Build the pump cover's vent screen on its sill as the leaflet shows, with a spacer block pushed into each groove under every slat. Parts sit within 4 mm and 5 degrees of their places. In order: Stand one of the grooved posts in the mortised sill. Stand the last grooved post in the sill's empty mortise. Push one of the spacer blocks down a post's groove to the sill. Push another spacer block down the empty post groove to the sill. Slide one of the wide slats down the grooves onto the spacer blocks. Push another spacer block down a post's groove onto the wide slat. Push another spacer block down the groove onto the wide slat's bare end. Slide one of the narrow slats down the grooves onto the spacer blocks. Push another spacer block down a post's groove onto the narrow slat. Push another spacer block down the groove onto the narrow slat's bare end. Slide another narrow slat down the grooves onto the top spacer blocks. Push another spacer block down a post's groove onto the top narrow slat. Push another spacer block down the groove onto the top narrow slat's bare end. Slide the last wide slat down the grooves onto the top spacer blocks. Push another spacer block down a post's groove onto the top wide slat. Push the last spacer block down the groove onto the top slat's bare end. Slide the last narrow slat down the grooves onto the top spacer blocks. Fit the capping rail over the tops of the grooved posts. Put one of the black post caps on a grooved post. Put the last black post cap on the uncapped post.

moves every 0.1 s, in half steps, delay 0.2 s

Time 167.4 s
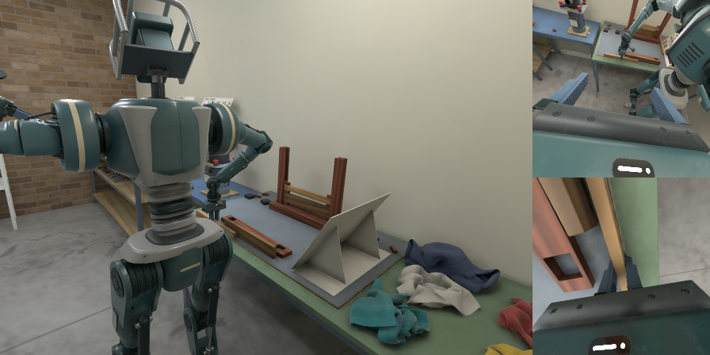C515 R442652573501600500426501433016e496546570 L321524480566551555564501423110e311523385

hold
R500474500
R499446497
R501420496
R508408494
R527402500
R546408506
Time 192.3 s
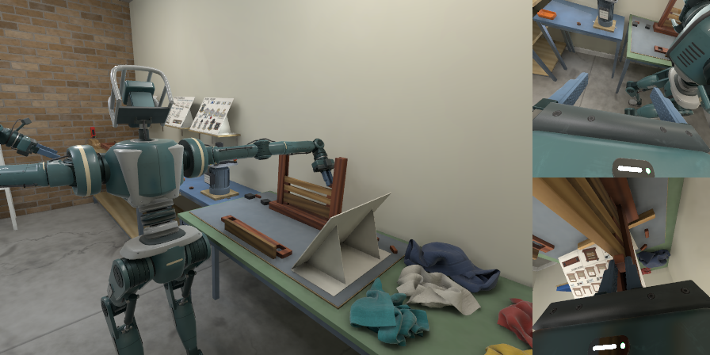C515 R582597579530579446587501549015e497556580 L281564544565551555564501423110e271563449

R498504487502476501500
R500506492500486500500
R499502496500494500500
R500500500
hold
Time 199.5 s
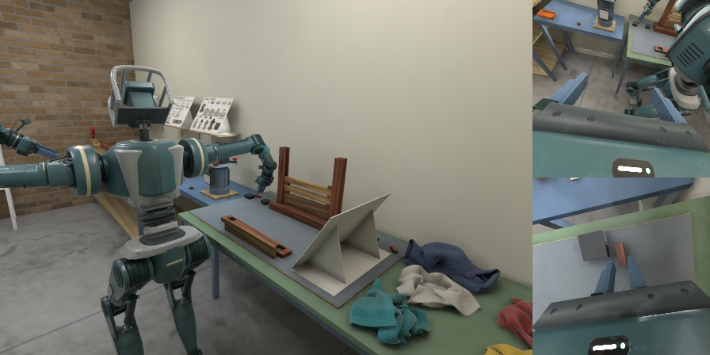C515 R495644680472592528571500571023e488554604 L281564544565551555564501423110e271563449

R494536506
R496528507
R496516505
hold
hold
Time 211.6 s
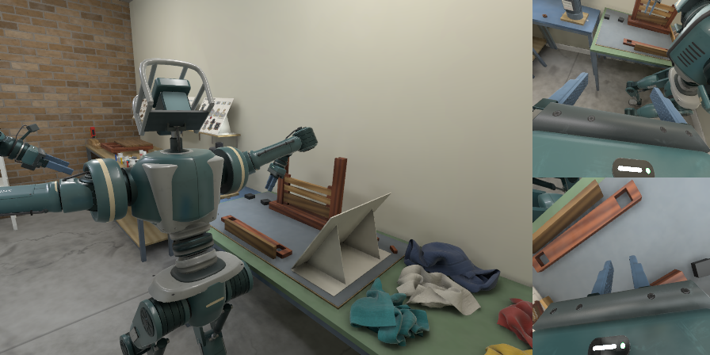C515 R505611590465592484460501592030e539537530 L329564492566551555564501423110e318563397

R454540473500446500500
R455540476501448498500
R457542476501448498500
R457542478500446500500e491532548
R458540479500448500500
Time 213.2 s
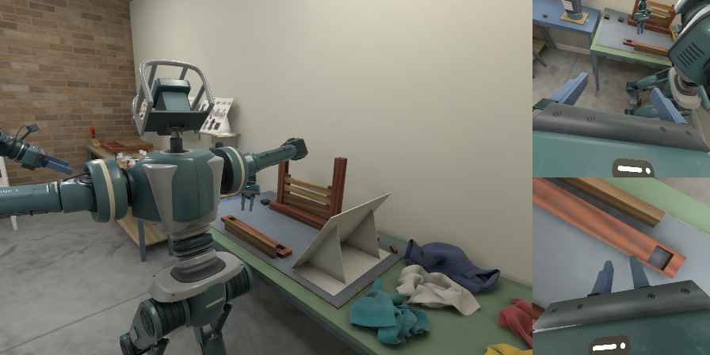C515 R481633577496592462401502515030e534550554 L329564492566551555564501423110e318563398

R500454500e502464494 L500454500e497466503
R500458500e503464497 L500460500e499466504
R502466501e500464500 L500464500e500464500
R500468500e499464502 L500468500e501464498
R500464500e500464500 L500462500e501464498
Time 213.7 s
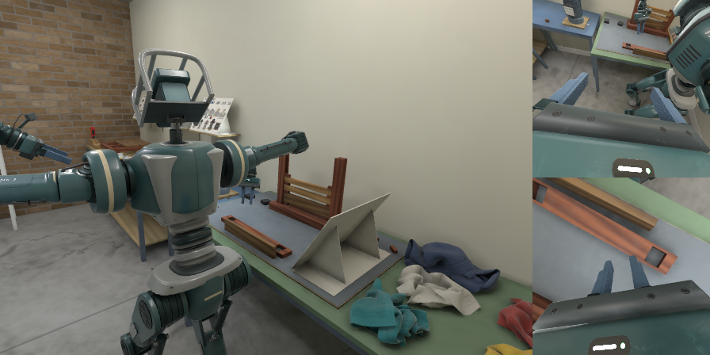C515 R481623577496592462401502515030e535542553 L329554492566551555564501423110e318555398

R500462500e500462500 L500464500e500464500
R500464500e500462500 L500464500e500464500
R500466500e500464500 L500466500e501464498
R500466500e500466500 L500466500e501464498
R500466500e500466500 L500466500e500466500
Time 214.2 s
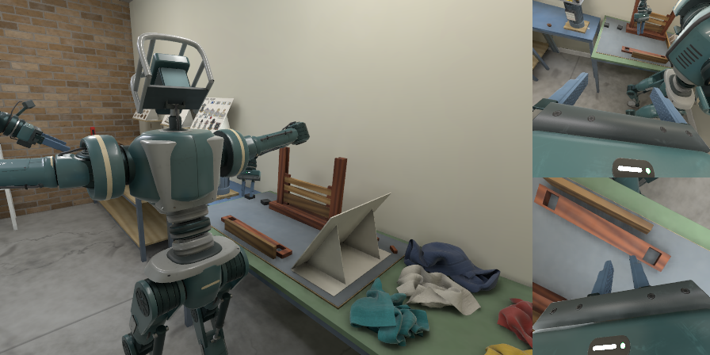C515 R481614577496592462401502515030e535532553 L329545493566551555564501423110e318545398

R500466500e500466500 L500466500e500466500
R500466500e500466500 L500466500e500466500
R500466500e500466500 L500466500e500466500
R500468500e500466500 L500468500e500466500
R500466500e500466500 L500468500e500468500
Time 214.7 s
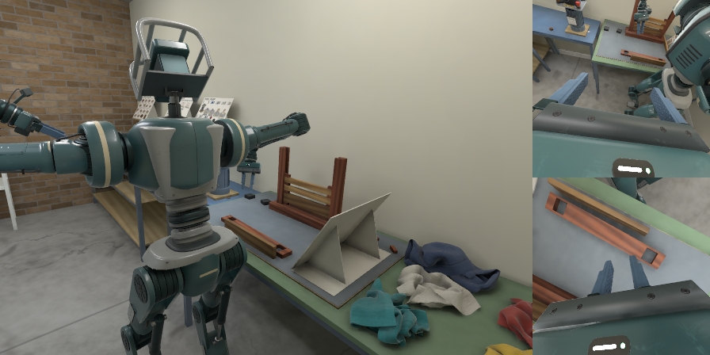C515 R481604577496592462401502515030e535522553 L329535493566551555564501423110e318536398

R500466500e500466500 L500466500e500466500
R500466500e500466500 L500466500e500466500
R500474500e499470502 L500472500e501468498
R500484500e499476504 L500484500e503474497
hold
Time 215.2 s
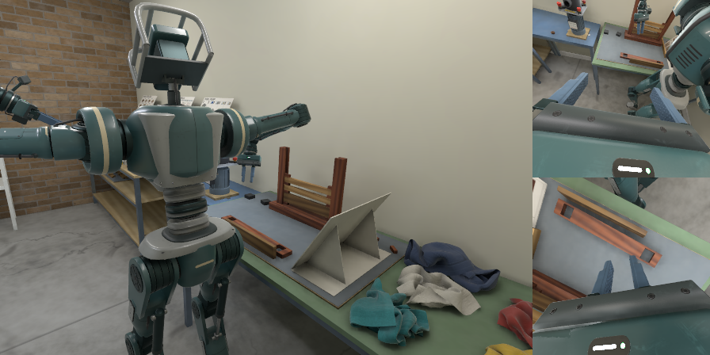C515 R481595577496592462401502515030e535513553 L329526493566551555564501423110e318526398

hold
R500500500
hold
hold
B497500500
B486500500
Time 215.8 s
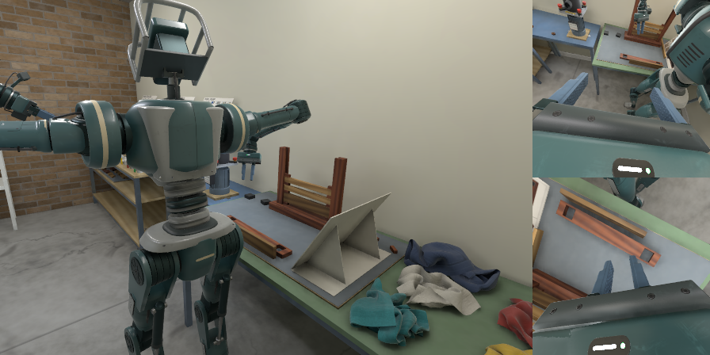C515 R481593577496592462401502515030e534510554 L329524492566551555564501423110e318523398

B470500500
B455500499
B447500499
B444500500
B448501500
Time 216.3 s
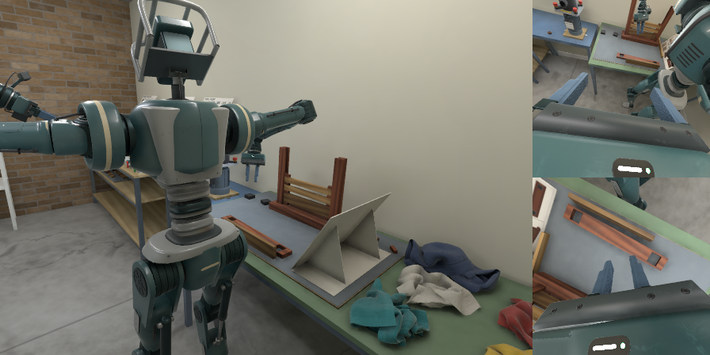C515 R489593569496592462401502515030e542510545 L336524485566551555564501423110e325523389

B455501499
B468500499
B483500500
L496502505
hold
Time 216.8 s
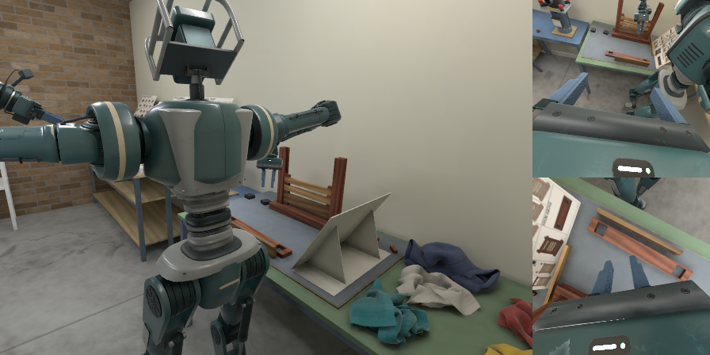C515 R507593548496592462401501515030e560510526 L354524464566551555564501423110e343523370

hold
hold
hold
hold
R496504499500498500500
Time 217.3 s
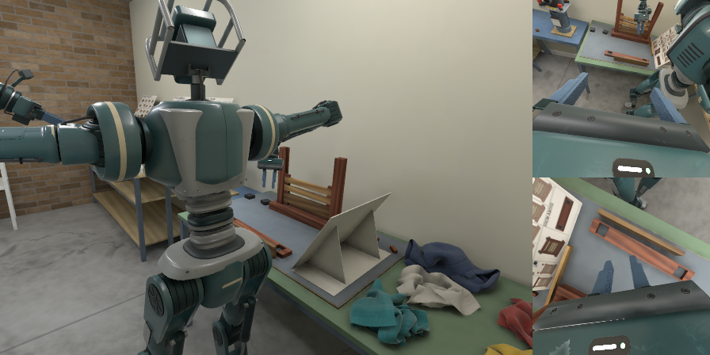C515 R507593548496592462401502515030e560510525 L354524464566551555564501423110e343523369

R487522494500486500500
R474542488500472500500
R467554484500460500500
R464558482502452501500
R460554479502448501500
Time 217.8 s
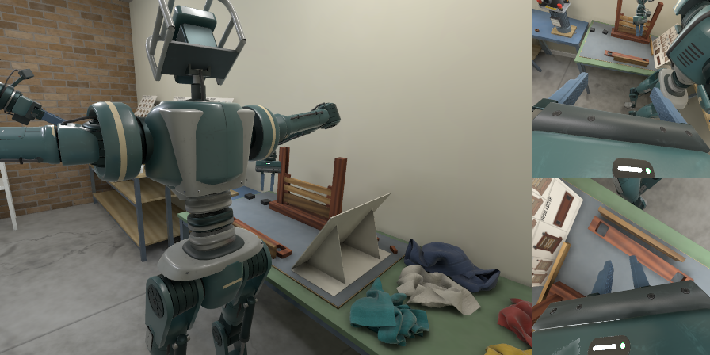C515 R504598547500592461400502505030e558513529 L354524464566551555564501423110e343523369

R458548474500448500500
R456544474502448501500
R455544471502450501500
R451548470500452500500
R453554471500456500500
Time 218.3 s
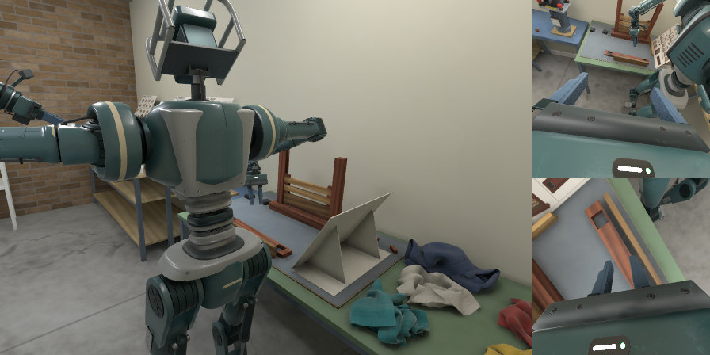C515 R493612541517592466409501458030e549529542 L354524464566551555564501423110e343523369

R476564478502472501500
R498572485
R507562490
R506544494500500500500
R503522497
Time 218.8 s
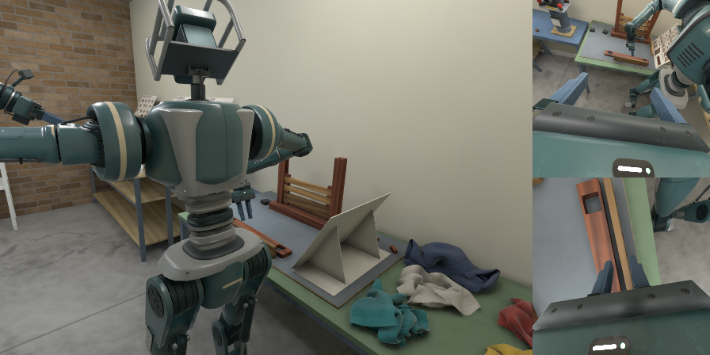C515 R485628535527592473426502433030e538545548 L354524464566551555564501423110e343523369

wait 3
R500500500
hold
hold
R501518498
R503536497
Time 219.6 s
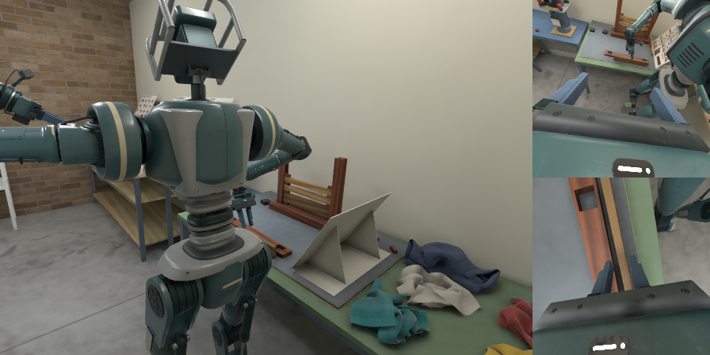C515 R486634534527592473426502433030e537548548 L354524464566551555564501423110e343523369

R504544495
R504542495
R506538495
R504532495e491510501
R503518497
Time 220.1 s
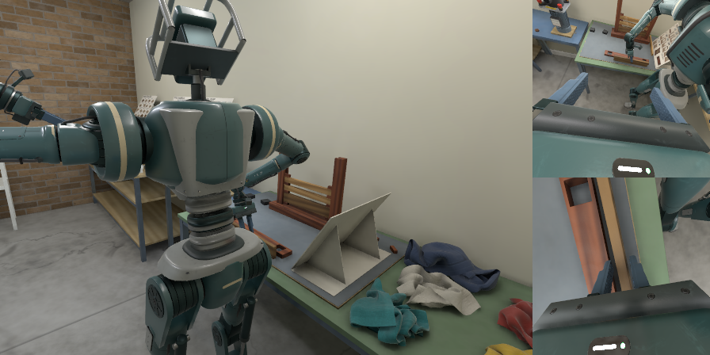C515 R487643533527592473426502432030e535552548 L354524464566551555564501423110e343523369

R500506500
hold
R500500500500500500470
hold
hold
hold
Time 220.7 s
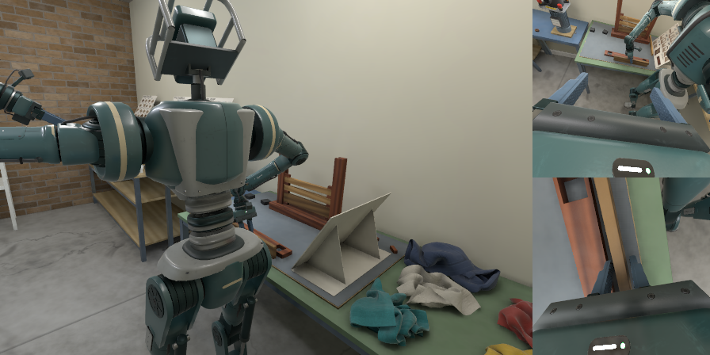C515 R488647532527592473426502432029e534553548 L354524464566551555564501423110e343523369

hold
hold
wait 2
R503474503
R511448505
R534434511
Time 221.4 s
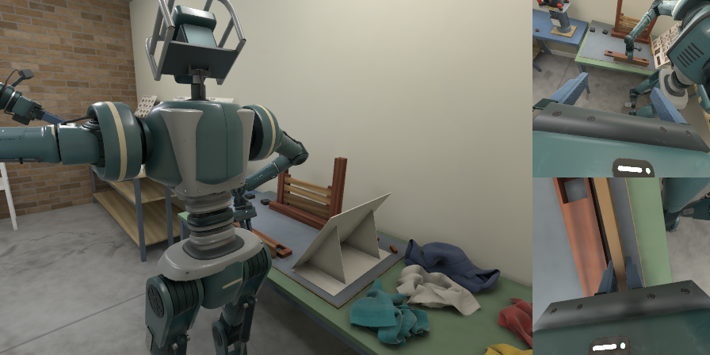C515 R488647532527592473426502432016e534553548 L354524464566551555564501423110e343523369

R558432516
R573430523500502500500
R576430524
R578430524
R579430522
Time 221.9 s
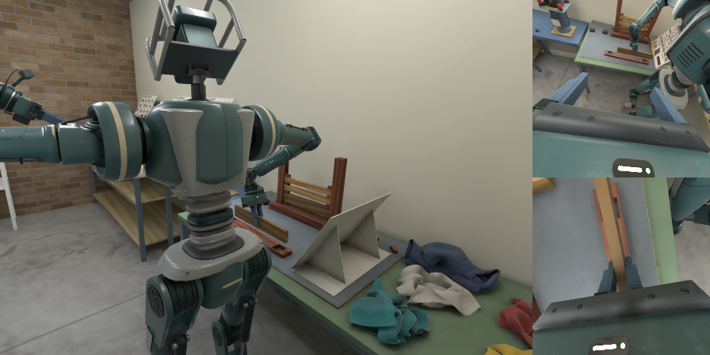C515 R501629536527593473426502433016e545537545 L354524464566551555564501423110e343523369

R579428522
R576428524
R578428526e528426437
R578428524e525438432
R577426522e519440433
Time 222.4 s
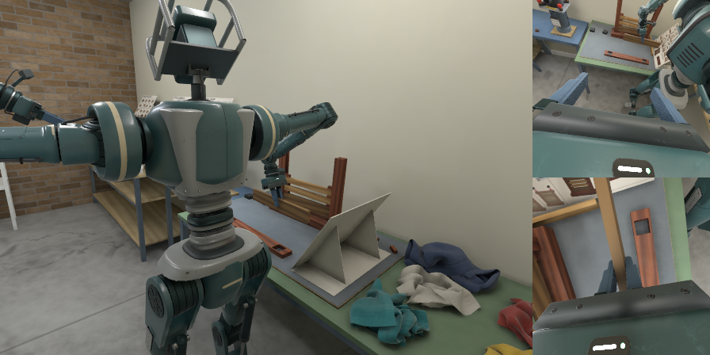C515 R522609542527592473426502433016e557512531 L354524464566551555564501423110e343523369

R575426521
R574424523
R573424523
R571422520
R565418520
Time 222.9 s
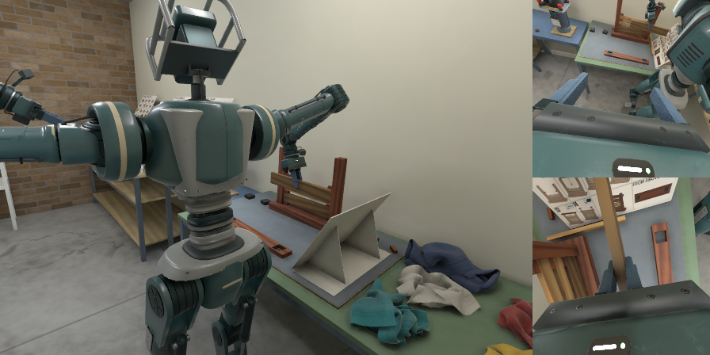C515 R542589548527592472426501433016e561497513 L354524464566551555564501423110e343523369

R551410518e500478458
R536402518500498500500
R514398521
R495398528
R480402536
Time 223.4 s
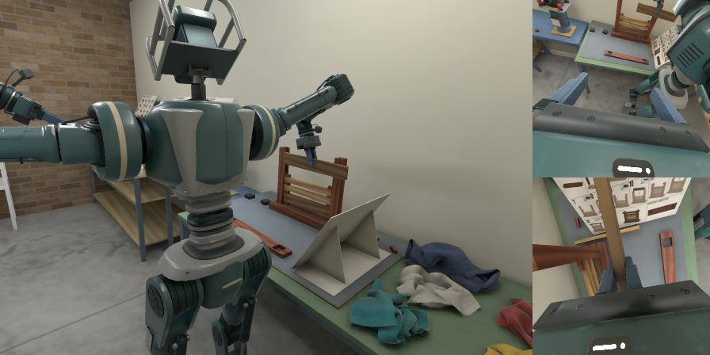C515 R556565553526592472426501433016e561489501 L354524464566551555564501423110e343523369

R474408544
R475422559
R483440574500498500500e463482564
R500472586e452478573
R515500586e457492572
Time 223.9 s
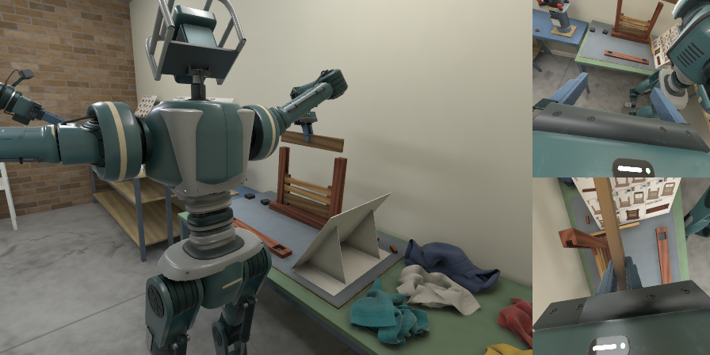C515 R551540566527592472426501433016e557485507 L354524464566551555564501423110e343523369

R520516569e473510559
R519518546
R512510523
hold
hold
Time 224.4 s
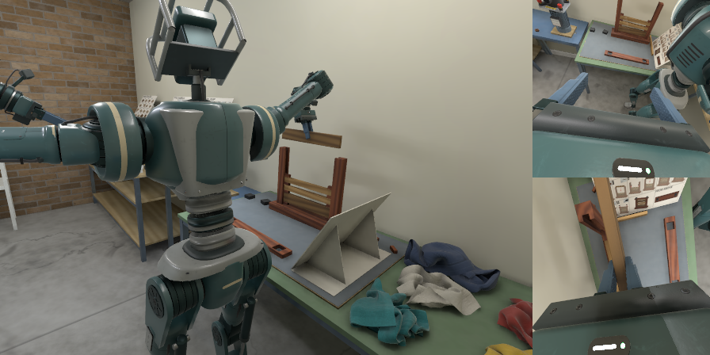C515 R554541584527592472427500432016e548484524 L354524464566551555564501423110e343523369

hold
hold
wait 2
R503504518509500490500
R506508535518500483500
R510512549524500476500
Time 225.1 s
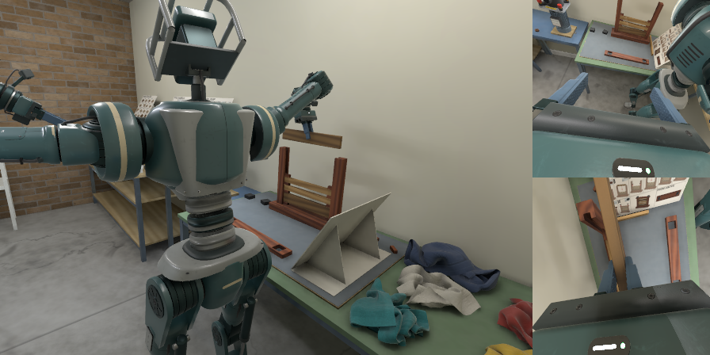C515 R554541584527592472427501432016e548485525 L354524464566551555564501423110e343523369

R512514556530500472500
R512516556532500470500
R511518552529500473500
R508528536521500481500
R503538518511500491500
